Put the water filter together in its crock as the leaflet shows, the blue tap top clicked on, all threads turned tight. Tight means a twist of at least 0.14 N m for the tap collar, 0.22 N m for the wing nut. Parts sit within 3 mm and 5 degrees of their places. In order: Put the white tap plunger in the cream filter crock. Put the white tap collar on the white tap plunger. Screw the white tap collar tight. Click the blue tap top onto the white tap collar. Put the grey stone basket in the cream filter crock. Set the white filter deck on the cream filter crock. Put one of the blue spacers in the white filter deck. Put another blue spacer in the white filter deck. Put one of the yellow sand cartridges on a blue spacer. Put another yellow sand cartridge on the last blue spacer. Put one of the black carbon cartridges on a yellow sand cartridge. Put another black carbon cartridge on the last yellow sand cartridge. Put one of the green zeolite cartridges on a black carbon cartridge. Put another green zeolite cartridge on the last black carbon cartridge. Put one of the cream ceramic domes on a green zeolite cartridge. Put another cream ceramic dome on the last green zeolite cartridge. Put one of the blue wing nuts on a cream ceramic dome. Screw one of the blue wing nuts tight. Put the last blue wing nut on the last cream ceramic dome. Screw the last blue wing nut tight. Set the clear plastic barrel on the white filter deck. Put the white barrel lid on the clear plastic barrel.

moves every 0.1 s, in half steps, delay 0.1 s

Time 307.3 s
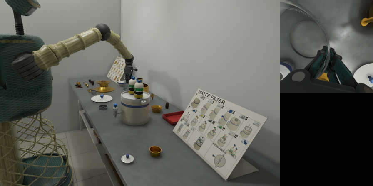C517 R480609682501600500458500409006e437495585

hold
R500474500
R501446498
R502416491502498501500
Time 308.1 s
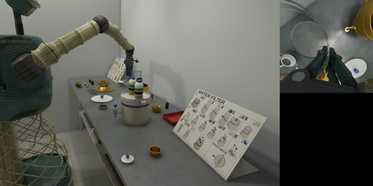C517 R482583675500600500470500405006e436480574

R515432442502464501500
R516436440501462498500
R518438437501462498500
R518442434500462500500
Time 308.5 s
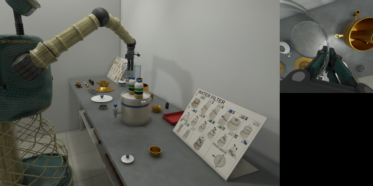C517 R486569662500600500498500400006e439471560

R519448433500462500500e521474421
R521450431502462501500
R519450430502462501500
R519450430501462498500
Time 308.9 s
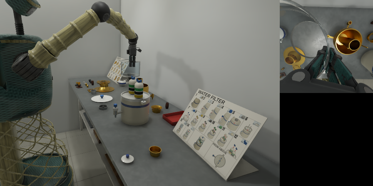C517 R491558646500600500530500405006e443466543

R518452429501462498500
R519454427502462501500e517490418
R520456429502464501500e518496419
R522458427502464501500e514496421
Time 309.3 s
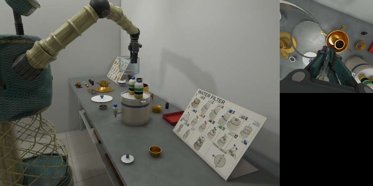C517 R494550632501600500553499415006e445463526

R519458427500462500500e511496421
R517458426500462500500
R520460426502464501500
R522462424502464501500
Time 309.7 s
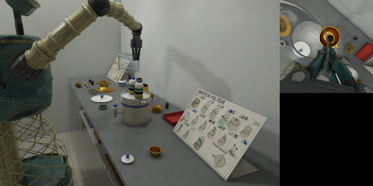C517 R498541616501600500575499434006e447461510

R522464424502462501500e509510424
R520466426500464503500e509514424
R522466424499464502500e506514427
R521468421500462500500
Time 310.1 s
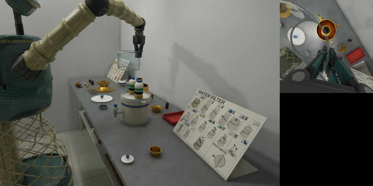C517 R503534600501600500591499458006e448463494

R521468421502462501500
R520470423500464503500
R521470421499464502500e501520433
R521474421500462500500e502524432
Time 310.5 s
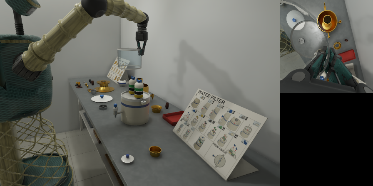C517 R508528583501600500599499485006e448467478

R521476421502462501500e500524435
R520478420500464503500e497524438
R520480420499464502500e497526441
R521484419499462502500
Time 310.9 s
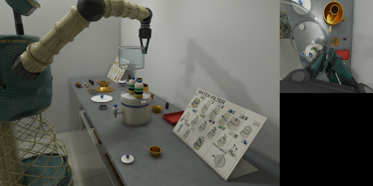C517 R512523565501600500599499514006e448472464

R522492417499464502500
R523504413499468502500
R523516413499472502500e496540436
R516528438499482502500
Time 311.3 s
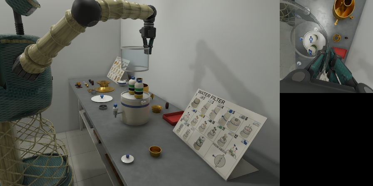C517 R518524546501600500592499539006e446479450

R508536468
R504524493499498502500
R497504500
hold
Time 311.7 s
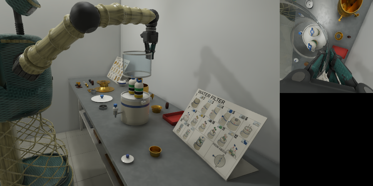C517 R519530542501600500591499543006e447483446

hold
hold
R500498503
R497508503
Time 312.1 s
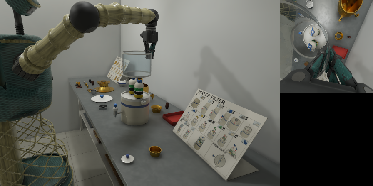C517 R519530542501600500591499542006e447483446

R496528505
R497552503
R499570502e512528492
R498578499e513532490
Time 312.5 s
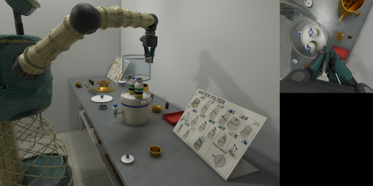C517 R519540543501600500591499542006e448486445

R500578500e512528495
R499568502e511524496
R497552500
R497530500
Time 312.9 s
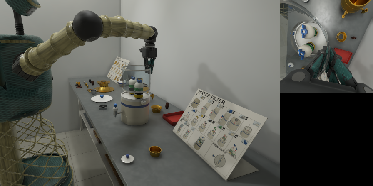C517 R519556542501600500591499542006e450492443

R497512500
hold
hold
hold
R499496502
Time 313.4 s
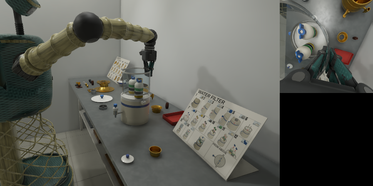C517 R519558542501600500591499542006e450492443

hold
R497496503
R497496503
hold
hold
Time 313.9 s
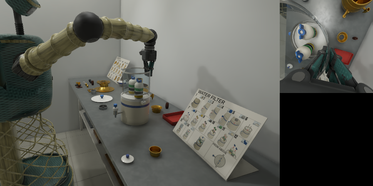C517 R519557543501600500591499542006e450492444

R496510499
R495522496
R495524496497500503500
R496520499
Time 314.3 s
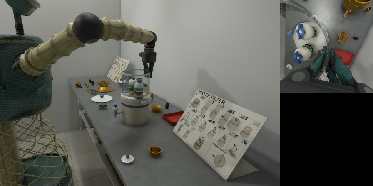C517 R518562542500600500591500542006e451493443

R497516503
R499514502
hold
hold
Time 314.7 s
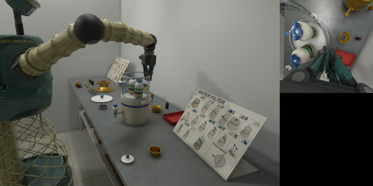C517 R518565542500600500591500542006e451494443

R497498500
hold
hold
hold
R499498502500502500518
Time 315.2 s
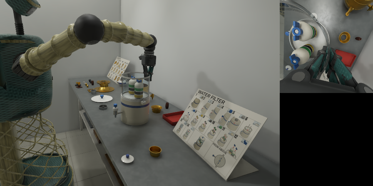C517 R518565542500600500591500542006e451494443

hold
hold
hold
R499488502
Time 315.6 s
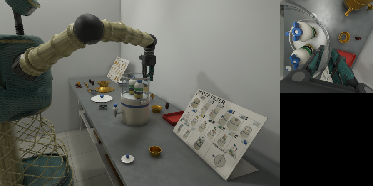C517 R518565542500600500591500542024e451494443

R499464502e497496497
R497436503500498500520
R495412503
R482408516500500500500
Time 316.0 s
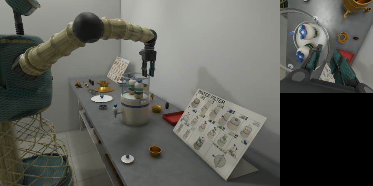C517 R517550542500600500591500542044e450490443

R459424536e489466517
R440454557e495472522
R428484568e497472526
R424506569e501476527
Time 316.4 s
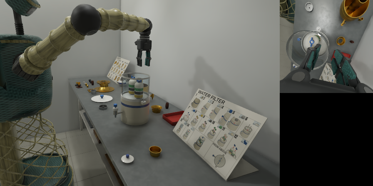C517 R506542553500600500591500542044e448483448

R421520570e504482529
R423530571e506484534
R425538571e509484539
R425542571e511484543
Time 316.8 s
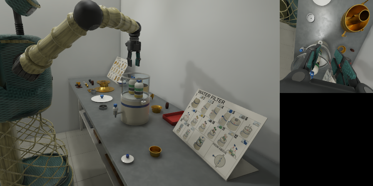C517 R490548568500600499591500542044e449479456

R427544569e511486546
R426548566e513488550
R428552565e514488556
R429554566e515490560
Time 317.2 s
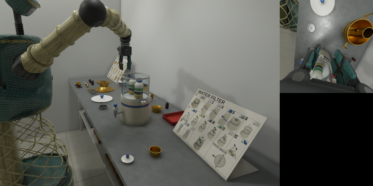C517 R474558582500600499591500542044e451475467

R431556565e514492564
R432558563e513494568
R432558563e514496571
R432560563e514498577
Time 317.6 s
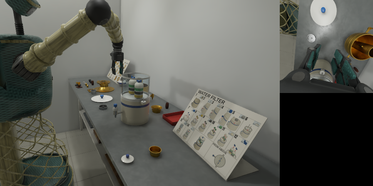C517 R459570596500600499591500542044e454473483

R433562561e514500580
R434566560e513504584
R434568560e509506589
R439570558e508510590
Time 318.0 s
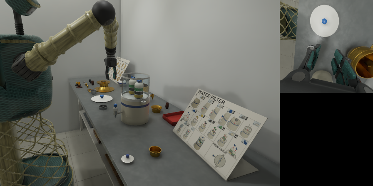C517 R445584608500600499591500542044e456473502

R440572557e507514592
R441574555e506520593
R442578554e504524595
R446582549e503528593
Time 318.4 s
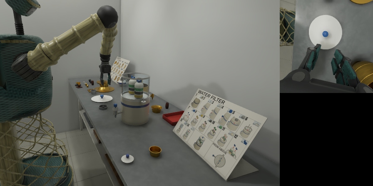C517 R433599620500600499591500542044e457477522

R453588544e503534591
R466580531e502536572
R480562517e504530548
R491538508
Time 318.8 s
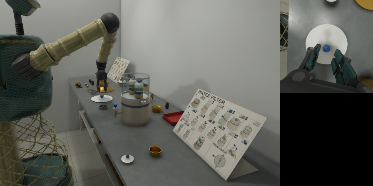C517 R425617627500600499591500542044e457484539

R497518503
hold
hold
hold
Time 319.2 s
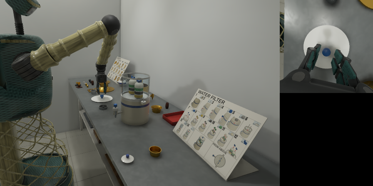C517 R425618627500600500591500542044e458485540

hold
hold
R500500497
hold
R501500498
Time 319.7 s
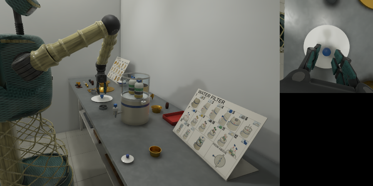C517 R425618627500600500591500542044e458485540

hold
hold
R499514502
R502528501
R502536501
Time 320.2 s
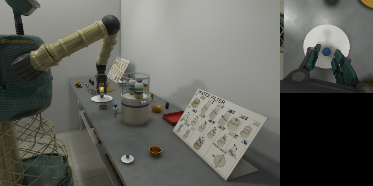C517 R425620627500600500591500542044e458486541

R500538500e507522514
R498536499
R500526500
R499514502
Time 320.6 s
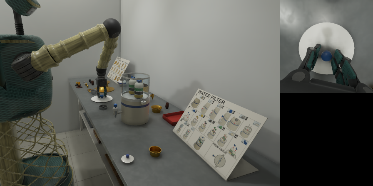C517 R425628627500600500591500542044e459490544

hold
R500500500
R500500500500500500460
R500500500500500500460
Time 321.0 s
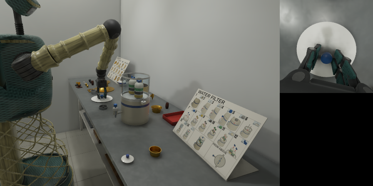C517 R425629627500600500591500542044e459491545

R500500500500500500460
R500500500500500500473
hold
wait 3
R500476500
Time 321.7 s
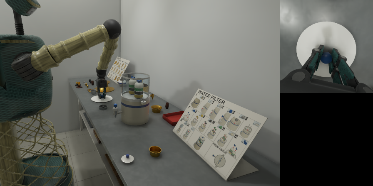C517 R425629627500600500591500542027e459491545

R500448500e496474473
R501416498e493460458
R502398494e488450449
R506392490e487450440
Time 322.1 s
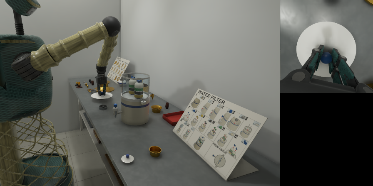C517 R426616627500600500591500542027e457482537

R510392485e487454434
R518392478e488456427
R523396472e489462423
R529400465e490466419
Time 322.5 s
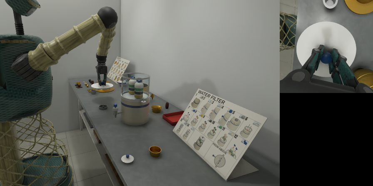C517 R428593623500600500591500542027e455473521

R533404457e491472414
R538410451e489478410
R543416445e487484409
R547420440e489490407
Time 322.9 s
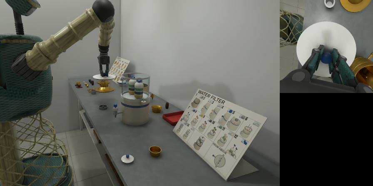C517 R436573613500600501591500542027e452468501

R550426437e489494410
R555432431e489500407
R557436428e487506409
R560442425e486512410
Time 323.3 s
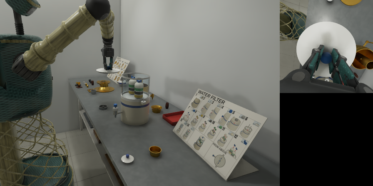C517 R447558599500600501591500542027e450468481

R561450423e488516414
R562456422e488520417
R565460419e487524419
R566466417e486528423
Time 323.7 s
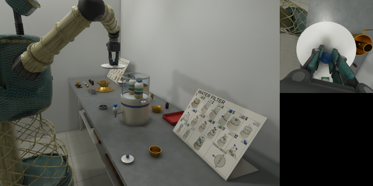C517 R460547583499600501591500542027e447473462

R568470416e486530426
R568478416e487532432
R569482417e488534436
R568490416e489538439
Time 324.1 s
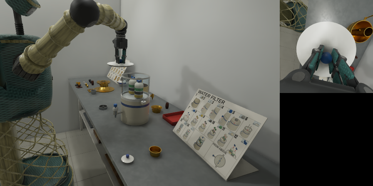C517 R474541564499600501591500542027e445480446

R569496414e489540441
R568510416e491544445
R562522422e494544451
R545532443
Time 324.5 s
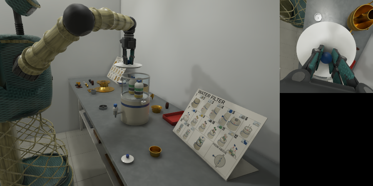C517 R489542546499600501591501542027e443490434

R526534469
R509522489
R503506497
hold
